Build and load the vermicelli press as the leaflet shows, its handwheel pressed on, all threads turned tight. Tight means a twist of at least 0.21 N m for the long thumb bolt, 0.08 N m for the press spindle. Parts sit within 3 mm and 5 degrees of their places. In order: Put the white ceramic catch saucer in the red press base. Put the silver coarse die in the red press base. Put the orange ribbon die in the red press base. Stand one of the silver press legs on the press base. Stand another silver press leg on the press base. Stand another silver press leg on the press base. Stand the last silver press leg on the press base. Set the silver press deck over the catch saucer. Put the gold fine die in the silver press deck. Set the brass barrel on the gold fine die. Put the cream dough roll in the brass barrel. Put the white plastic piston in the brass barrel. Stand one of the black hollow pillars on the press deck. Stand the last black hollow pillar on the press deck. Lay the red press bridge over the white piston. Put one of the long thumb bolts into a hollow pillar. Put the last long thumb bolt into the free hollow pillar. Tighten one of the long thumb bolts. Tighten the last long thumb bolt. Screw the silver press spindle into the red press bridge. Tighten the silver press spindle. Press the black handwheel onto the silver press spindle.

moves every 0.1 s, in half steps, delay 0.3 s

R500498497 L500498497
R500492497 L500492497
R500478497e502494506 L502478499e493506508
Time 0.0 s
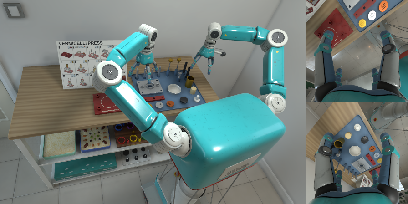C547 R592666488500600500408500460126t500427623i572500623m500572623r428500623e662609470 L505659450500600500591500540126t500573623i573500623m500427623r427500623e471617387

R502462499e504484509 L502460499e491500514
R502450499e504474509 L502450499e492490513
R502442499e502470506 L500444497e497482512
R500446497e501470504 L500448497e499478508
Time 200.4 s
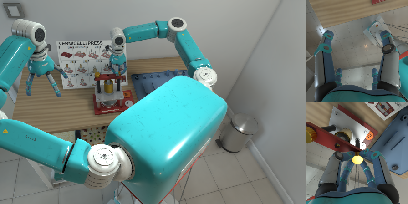C547 R472676467499600499600501500022t500484624i517500622m500519623r482500623e543615483 L413637392500600499567500574126t500573623i573500623m500427623r427500623e404608326

R505496496499612498500
R505498496499614498500
R503498498499612498500
R503496498499612498500
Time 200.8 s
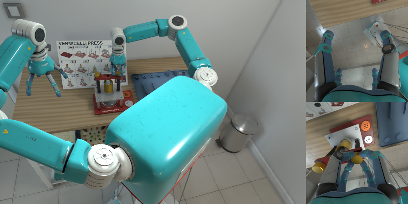C547 R472676467499600500560500420022t500484624i517500622m500519623r482500623e543611482 L413637392500600499567500574126t500573623i573500623m500427623r427500623e404609326

R503496498499614498500
R503498498500612500500t500512494i485500492m500483492r516500492
R503496498500612500500t500504498i495500498m500494498r506500498
R503496498500606500500t500499500i501500500m500501500r499500500e497482492
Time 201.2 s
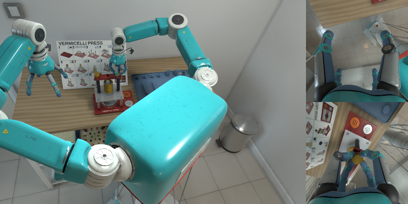C547 R472676468499600500480499402022t500484623i517500622m500519623r482500623e542609481 L413637392500600499567500574126t500573623i573500623m500427623r427500623e404609326

R500498497500568500500t500498500i502500500m500502500r498500500
R500498497500516500500t500497500i503500500m500503500r497500500
R502498499498458501500t500496500i504500500m500504500r497500500
R502496499500412500500t500492499i506500500m500505500r494500500
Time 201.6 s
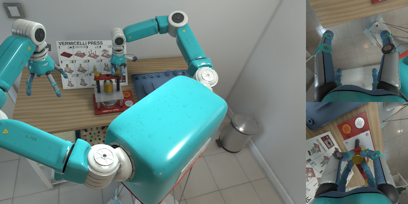C547 R472676468499600500418499443025t500483624i519500623m500521624r480500623e542606480 L413637392500600499567500574126t500573623i573500623m500427623r427500623e404608326

R502496499500392500500t500494500i504500501m500502500r496500500
R502498499500388500500t500497500r498500500
R502498499501388502500i501500500
R502496499501386502500e501512504
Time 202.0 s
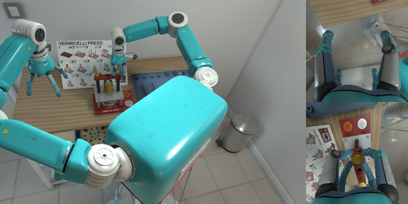C547 R472676467499600500445499416035t500476623i523500623m500525623r476500623e542607480 L413637392500600499567501574126t500573623i573500623m500427623r427500623e404608326

R502496499500386500500
R502498499500388500500
R502498499501388502500
R502496499501388502500
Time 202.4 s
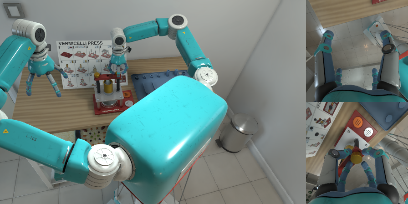C547 R472676467499600499514500401037t500475624i524500623m500525623r475500623e543610482 L413637392500600499567501574126t500573623i573500623m500427623r427500623e404608326

R502496499501386502500e500510503
R502498499500388500500
R503498498500388500500
R500498497500388500500
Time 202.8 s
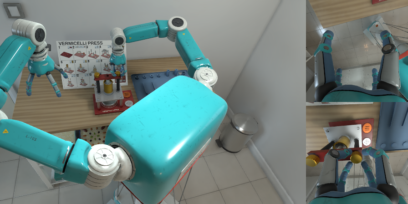C547 R472676468499600499588500453037t500475624i525500623m500525623r475500623e543613483 L413637392500600499567500574126t500573623i573500623m500427623r427500623e404608326

R500496497501388502500
R502498499501388502500e501506502
R502498499500388500500
R502496499500388500500
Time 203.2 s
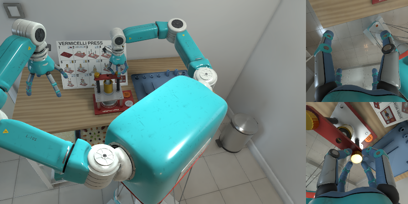C547 R472676467500600500594500533037t500475624i525500623m500525623r475500623e543616483 L413637392500600499567500574126t500573623i573500623m500427623r427500623e404608326

R502496499500388500500
R502496499500388500500
R502498499500388500500
R500498497500388503500e501504502
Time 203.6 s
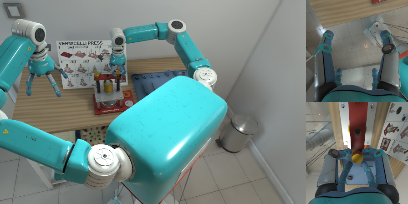C547 R472676467500600500540500592037t500475624i525500623m500525623r475500623e543618484 L413637392500600499567500574126t500573623i573500623m500427623r427500623e404609326

R502498499501388502500
R502496499500388500500
R503498498500388500500
R502498499500388500500t500505500i496500500m500495500r504500500
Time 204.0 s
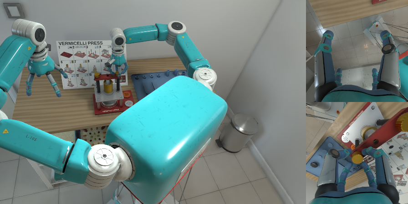C547 R472676467499600500459500591037t500475624i525500623m500525623r475500623e543620484 L413637392500600499567500574126t500573623i573500623m500427623r427500623e404608326

R502498499501388502500t500506500m500494500r505500500
R500496497501396502500t500506499i496500500r505500500
R502496499500434500500t500506499i495500500m500494499r505500500
R502496499500474500500t500506500i495500500m500499499r505500500
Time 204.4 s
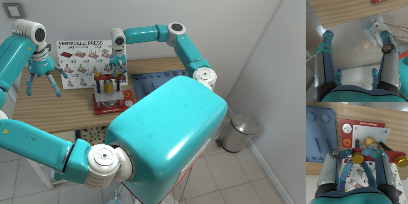C547 R472676468499600500409499542035t500476624i524500623m500524624r475500623e543622485 L413637392500600499567501574126t500573623i573500623m500427623r427500623e404608326

Rt500503500i495500500r505500500
Rt500501499i498500499m500496499r503500499
R502498499500508500500t500506496i491500495m500487495r510500495
R502498499500546500500t500512493i483500491m500479490r518500490
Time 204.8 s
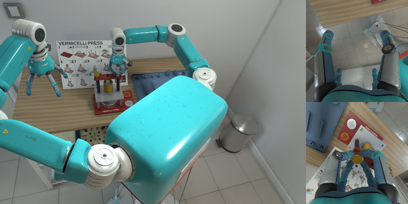C547 R472676467499600500400499492025t500483624i519500623m500521624r480500624e543623485 L413637392500600499567500574126t500573623i573500623m500427623r427500623e404608326

R502498499500588500500t500515492i479500489m500476488r522500488e499490498
R502496499500608500500i480500489m500477488
R502496499499612498500
R502496499499614498500m500478488
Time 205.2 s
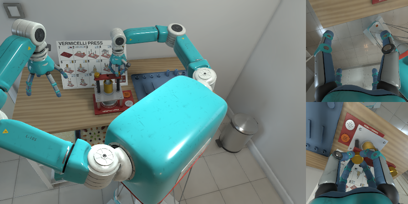C547 R472677467499600500401499515022t500484623i518500623m500519623r482500623e543623485 L413637392500600499567500574126t500573623i573500623m500427623r427500623e404608326

R503496500500612500500
R503496500500612500500e500484497
R503496500500612500500
R503496500500614500500
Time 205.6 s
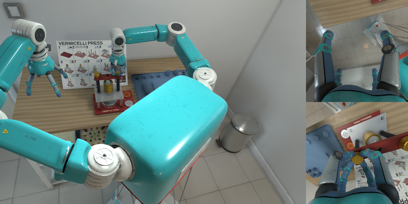C547 R472677467500600500444500583022t500484623i517500622m500519623r482500623e543621484 L413637392500600499567500574126t500573623i573500623m500427623r427500623e404608326

R504496499499614498500
R504496499499612498500
R504496499500612500500
R504496499500612500500
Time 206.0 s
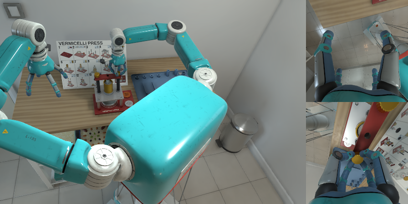C547 R472677467499600500523500597022t500484623i517500622m500519623r482500623e543619484 L413637392500600499567500574126t500573623i573500623m500427623r427500623e404608326

R504496499499612498500e500486497
R504496499499612498500
R504496499499614498500
R504498499500614500500
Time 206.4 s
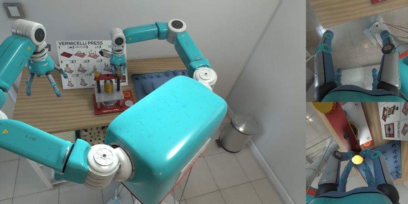C547 R472677467499600499587501549022t500484623i517500622m500519623r482500623e543617484 L413637392500600499567500574126t500573623i573500623m500427623r427500623e404608326

R504498499500612500500
R503496498499612498500
R503496498499612498500e498482494
R503496498499612498500
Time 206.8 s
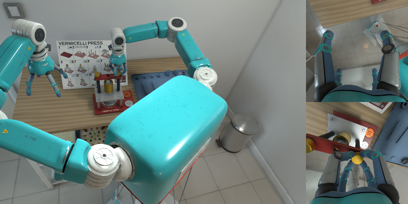C547 R472677468499600499595501469022t500484623i517500622m500519623r482500623e543615483 L413637392500600499567500574126t500573623i573500623m500427623r427500623e404608326

R505496496500612500500
R505496496500612500500
R503496498499612498500
R503496498499614498500
